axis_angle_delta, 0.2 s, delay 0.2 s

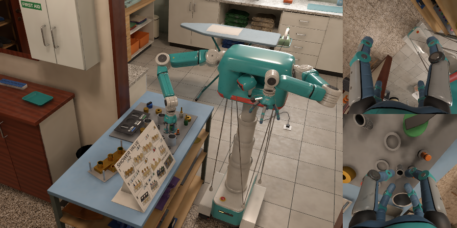R 351 -419 74, 0 -1 -100, 26 97 -1, 32, tips 0 -23 123, 23 0 123, 0 22 123, -23 0 123. L 396 140 391, 0 0 -100, 0 -100 0, 126, tips 0 73 123, 73 0 123, 0 -73 123, -73 0 123. Base. Camera 1928 297 1348, -76 -34 -55, -42 91 2

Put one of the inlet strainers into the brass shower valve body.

right position: -0.2 -0.1 -2.8; rotation: -0.08 -1.00 -0.02 0.5; gripper: 3.2; thumb: 0.0 0.0 -0.1; index: 0.0 0.0 0.0; middle: 0.0 0.0 0.0; ring: 0.0 0.0 0.0
left position: 0.0 0.0 0.0
base: 0.0 0.0 0.0
